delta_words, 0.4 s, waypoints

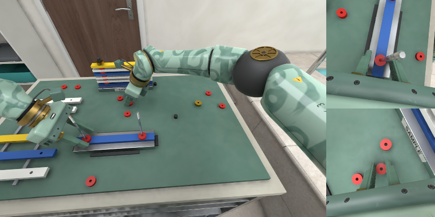R -142 395 418, -46 88 10, 18 -1 98, 23. L -233 366 229, 57 82 4, 6 1 -100, 41. Base. Head -4 46. Camera 424, 0 73 69, 100 0 0

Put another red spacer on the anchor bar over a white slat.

R right 0 tipaway 0 close 5 L left 15 up 15 away 2 tipaway 0 B500500500
